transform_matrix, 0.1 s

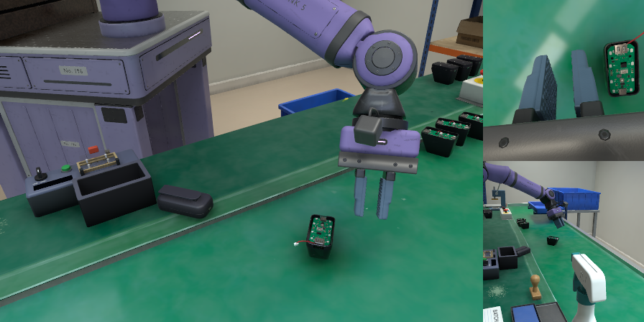R 918 -678 96, 0 -51 -86, -100 0 0, 18. Camera 878 -1100 413, -26 82 -51, 96 28 -5
matrix: -0.002 -1.000 -0.001 0.918 -0.860 0.003 -0.510 -0.678 0.510 0.000 -0.860 0.096; gripper: 0.018

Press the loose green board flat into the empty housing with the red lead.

matrix: -0.002 -1.000 0.000 0.918 -0.860 0.002 -0.511 -0.678 0.511 -0.001 -0.860 0.096
